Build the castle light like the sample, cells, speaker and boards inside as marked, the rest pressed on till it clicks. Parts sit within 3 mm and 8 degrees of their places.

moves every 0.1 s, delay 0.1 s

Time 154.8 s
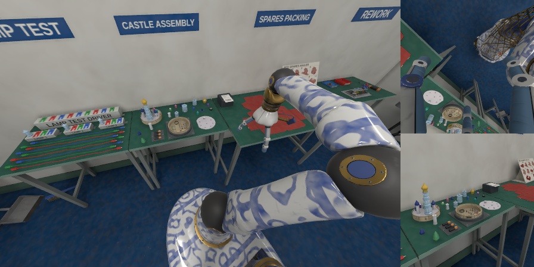C547 R565613352501600500418501443142t500418647i571541647m429541647e561548271

hold
B502499499
B507498496
B514496492
B521493487
B527491483
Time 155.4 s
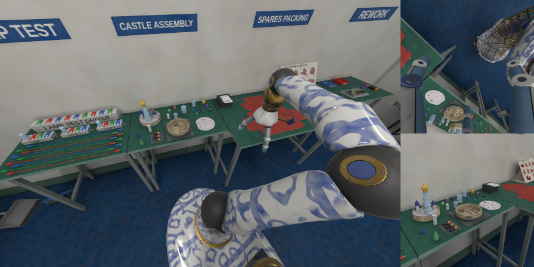C547 R565613352501600500418501443142t500418647i571541647m429541647e562548270

B533489480
B538487477
B541486475
B545485473
B548483471
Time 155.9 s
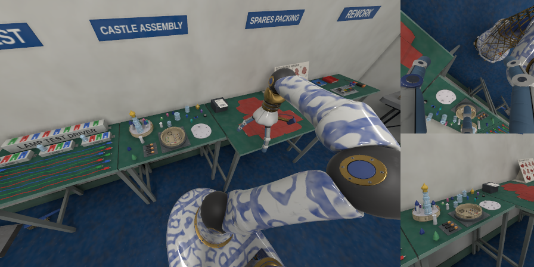C547 R565613352501600500418501443142t500418647i571541647m429541647e562548269

B549482470
B549483469
B549483470
B549483471
B546484472
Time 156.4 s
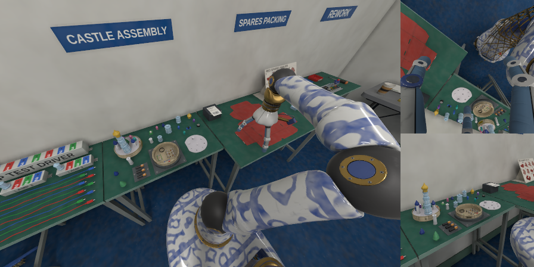C547 R565613352501600500418501443142t500418647i571541647m429541647e562548268

B542486474
B538487476
B534489479
B529490483
B522493487
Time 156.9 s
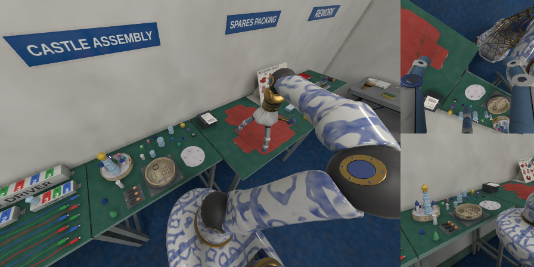C547 R565613352501600500418501443142t500418647i571541647m429541647e562548269

B515495490
B509497494
hold
hold
hold
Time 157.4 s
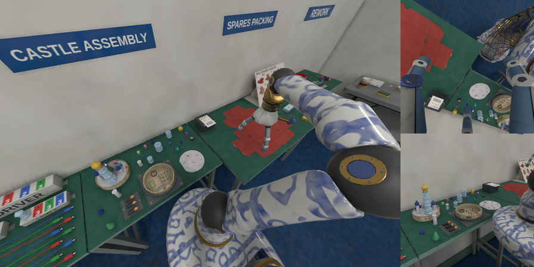C547 R565613352501600500418501443142t500418647i571541647m429541647e561548271

hold
hold
hold
R493496497500501500500t500502500i499499500m501499500
R483492494500503500500t500507500i494497500m506497500
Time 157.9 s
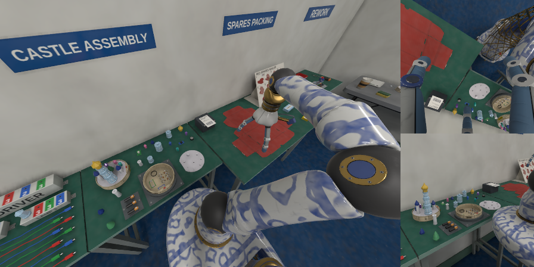C547 R564612352501600500418501443142t500418647i571541647m429541647e561548271

R467493487500506500500t500512500i490494500m510494500
R454497481500509500500t500511500i490495500m510495500
R446500478500511500500t500509500i491495500m509495500
R444502478499513501500t500506500i491495500m509495500
R444503478499514501500t500505500i491494500m509494500
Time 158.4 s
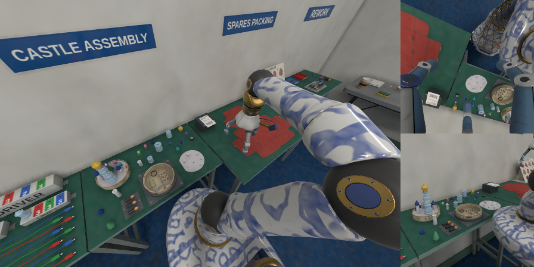C547 R542611343502600501410502457118t500433647i558534647m442534647e552543263

R443504478500515501500t500505500i491495500m509495500
R443505477500515501500t500506500i491495500m509495500e493498493
R444506477499516502500t500507500i491495500m509495500
R443507478499517502500t500508500i491494500m510494500
R442508477499517502500t500508500i490494500m510494500
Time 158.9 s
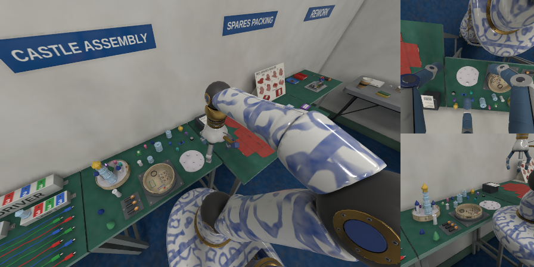C547 R510614331502600500401502485091t500442647i545526647m455526647e545541258

R443509478500517502500t500508500i490494500m510494500
R444510478500518502500t500508500i489494500m510494500
R444511478499519502500t500509500i489494500m511494500
R445513478499518501500t500512500i489494500m511493500
R444515478500518502500t500512499i495497499m505497499
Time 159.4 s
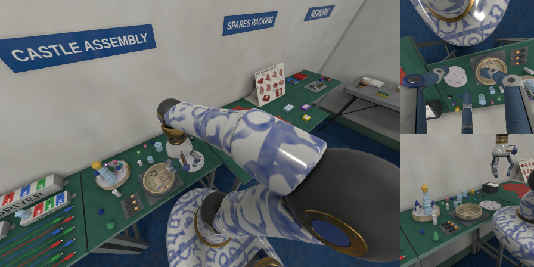C547 R479619319502600500402502519060t500455647i530517647m470517647e535537261

R444516479500518502500t500513499i495497499m506497499
R445518479499518502500t500513500i497498500
R446520479499517502500t500502500i495497499m505497499
R447523479500517502500t500506497i487492495m513492495
R448526480500516502500t500503500i499500500m500500501
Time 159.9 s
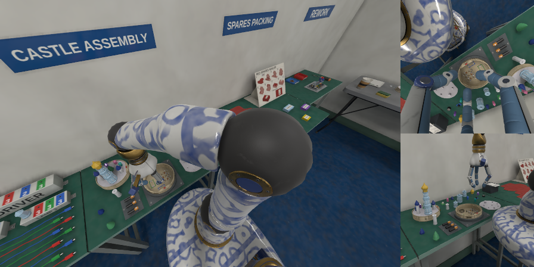C547 R449630307502600500414502550038t500470647i522513646m478513646e516533273

R450530481500515502500t500509498i494496498m505497498
R453534482500515502500t500498502i506503503m494504503
R458539484500514502500t500499500i501501500m499501500
R462544486500513502500t500498502i505503502m495503502
R471547489500512502500t500501501e454519509
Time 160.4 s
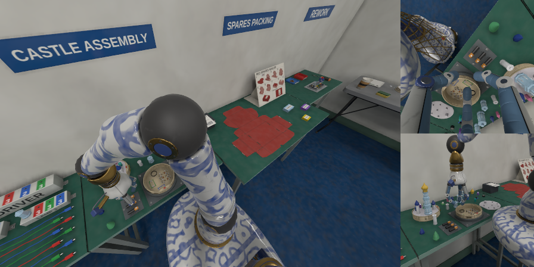C547 R423649297501600500432501573032t500473646i520511646m480512646e490537286

R480547492500510501500
R489537495500507501500
R495524499500504502500
R499512500
hold
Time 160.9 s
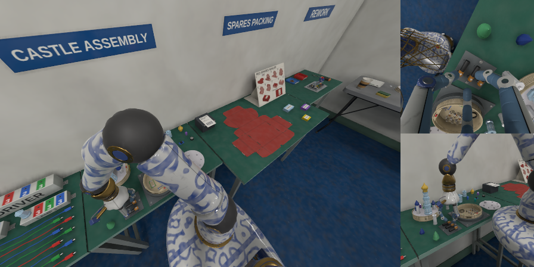C547 R416669294501600500443500582035t500474647i522513647m478513647e471546289

hold
hold
Rt500499500i495497501m505497501
hold
Ri495497501m505497501
Ri495497501m505497501
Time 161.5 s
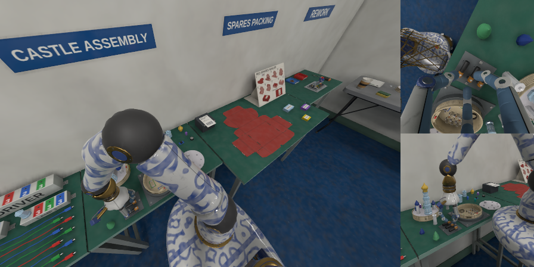C547 R416669294500600500442500582030t500474647i519511648m481511648e470546289

Ri494497500m506496500
Ri493496499m507496499
Ri493496498m507496498
hold
Rm503498499
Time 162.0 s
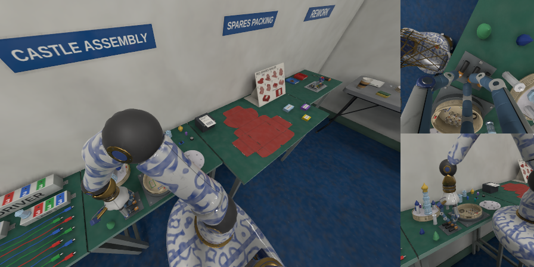C547 R416669294500600500442500582018t500474647i510506647m489506647e470546289

hold
hold
R501508501
R502516502
R502522502
R501524501
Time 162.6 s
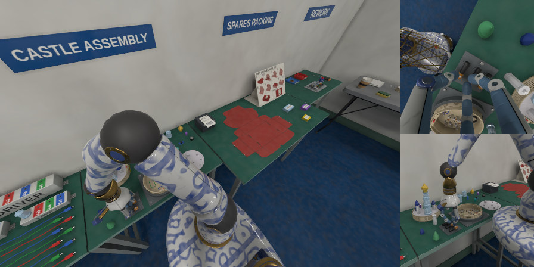C547 R416673295500600500442500582015t500474647i509505647m491505647e468547290

R500519500
R500513500
R501506500
hold
R500501500
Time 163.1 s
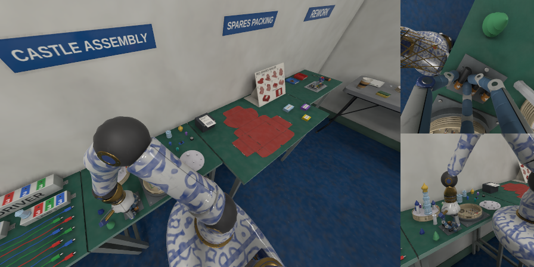C547 R417682295500600500442500582014t500473647i508505646m492505646e463552291

Rm499500501
Ri501500501m498501501
Rm498501502
Ri501500502
Rm497501502
Rt500504500i498499500m502499500
Rt500506500i496497500m505497500
Rt500506500
Rt500504498i495497497m505498497
Rt500511494i486492490m513493490
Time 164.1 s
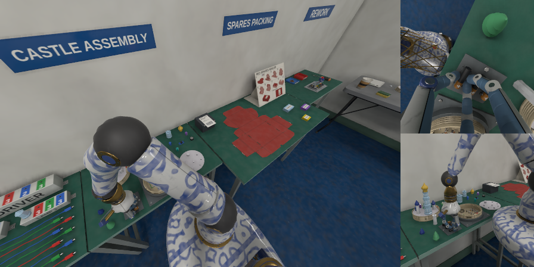C547 R416681295500600500442500582009t500476648i507503648m494503648e463551291

Rt500518491i478488483m521488483
Rt500520490i477487481m523487481
Rt500519491m523488482
hold
Rm522488483
R500499500
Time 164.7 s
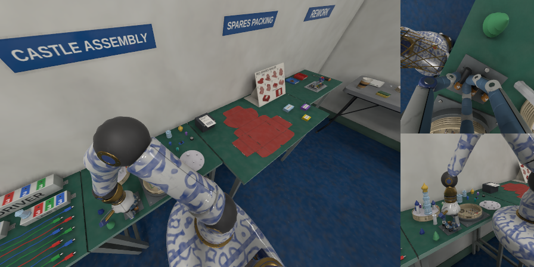C547 R417682295500600500442500582006t500478646i505502646m495502646e463552291

R501490501
R503478504
R513470515
R524468528
R532475538500501499500
